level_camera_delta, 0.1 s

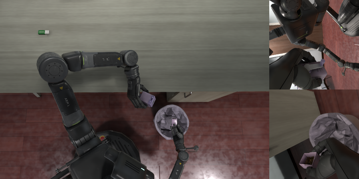R 284 1369 24, -40 -9 91, 38 89 26, 40, tips 16 20 124, 21 74 126, 5 75 125, -13 69 122, -27 70 109. L 51 920 135, 70 62 -37, 47 0 89, 40, tips 15 -18 124, 21 -73 125, 4 -74 125, -13 -73 121, -28 -85 109. Camera 1782, 0 98 20, 100 0 0

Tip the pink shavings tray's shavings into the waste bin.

R498507500507510525485t503531491i500480496m500488497l500500500 L500500500500500500485t502467490i499518495m500509498r500506499
